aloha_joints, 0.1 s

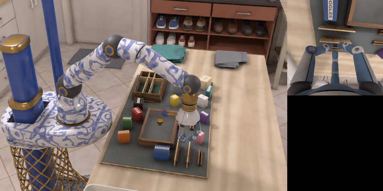R joints 11 39 -5 72 4 69 -82, 598 -138 120, 0 0 -100, 42 91 0, 16, tips 0 -16 146, 14 8 147, -14 8 147. Torso joints 495. Base. Camera 640 -1230 1038, -16 82 -55, 98 20 0
[0.198, 0.684, -0.094, 1.255, 0.068, 1.205, -1.437, 0.12, 0.000, -0.016, 0.146, 0.014, 0.008, 0.147, -0.014, 0.008, 0.147, 0.495, 0.000, 0.000, 0.000]

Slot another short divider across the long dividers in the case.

[0.231, 0.751, -0.113, 1.165, 0.078, 1.225, -1.403, 0.12, 0.000, -0.017, 0.146, 0.015, 0.008, 0.147, -0.015, 0.009, 0.147, 0.495, 0.000, 0.000, 0.000]
